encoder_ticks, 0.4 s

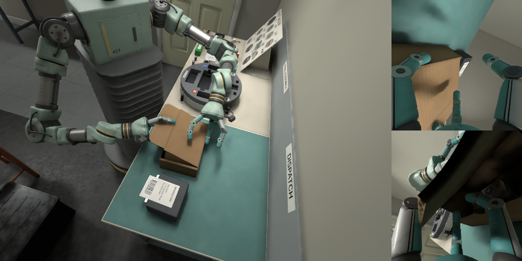R joints 25 37 -36 115 -100 33 -46, 498 -34 115, 43 90 -5, -5 -3 -100, 43, tips 0 -33 146, 24 14 146, -25 14 146. L joints 70 36 -71 97 -123 49 46, 629 31 122, 49 -67 -55, 85 22 48, 110, tips 0 63 147, 55 -31 146, -55 -31 147. Torso joints 359. Base. Camera 863 -298 710, -40 45 -80, 63 76 11
2334,2474,1637,3358,912,2419,1529,43,0,-33,146,24,14,146,-25,14,146,2840,2455,1244,3152,652,2609,2574,110,0,63,147,55,-31,146,-55,-31,147,359,0,0,2048

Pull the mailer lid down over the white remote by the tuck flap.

2395,2482,1607,3408,645,2539,1828,39,0,-27,146,25,14,146,-24,13,146,2842,2455,1242,3152,649,2611,2573,110,0,63,147,53,-34,147,-55,-32,147,359,0,0,2048
